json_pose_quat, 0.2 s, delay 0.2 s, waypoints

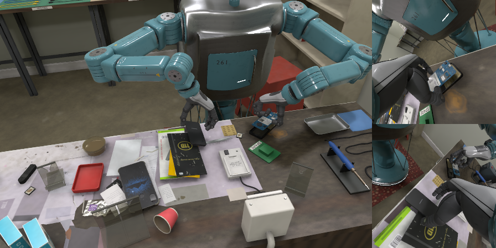R 463 -195 58, 3 -29 -96, -4 96 -29, 69, tips 15 5 124, 21 89 125, 4 89 125. L 459 50 28, 9 -15 -99, 77 63 -3, 25, tips 16 -19 106, 17 -74 107, 6 -43 68. Base. Camera 1172 -288 646, -77 7 -63, 13 99 -5
{"right": {"position": [0.463, -0.195, 0.058], "rotation": [0.013, -0.023, 0.989, -0.147], "gripper": 0.069, "thumb": [0.015, 0.005, 0.124], "index": [0.021, 0.089, 0.125], "middle": [0.004, 0.089, 0.125]}, "left": {"position": [0.459, 0.050, 0.028], "rotation": [0.070, 0.427, 0.900, -0.047], "gripper": 0.025, "thumb": [0.016, -0.019, 0.106], "index": [0.017, -0.074, 0.107], "middle": [0.006, -0.043, 0.068]}, "base": [0.000, 0.000, 0.000]}

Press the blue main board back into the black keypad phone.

{"right": {"position": [0.462, -0.194, 0.059]}, "left": {"position": [0.459, 0.050, 0.012], "rotation": [0.069, 0.427, 0.900, -0.048], "gripper": 0.010, "thumb": [0.016, -0.022, 0.106], "index": [0.017, -0.070, 0.106], "middle": [0.006, -0.043, 0.067]}}
